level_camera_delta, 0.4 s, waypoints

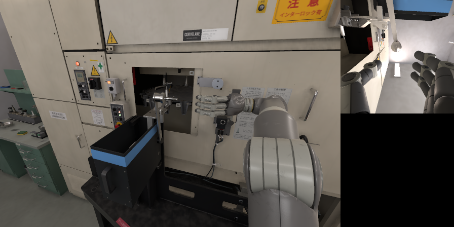R 148 185 612, -95 0 31, -31 -1 -95, 77, tips 0 -51 176, 30 49 178, 0 49 178, -30 49 178. Base. Head 8 22. Camera 1890, 0 37 93, 100 0 0

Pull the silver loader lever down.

R370502547523501492501t500500500i500500500m500501500r500500500 B500500500
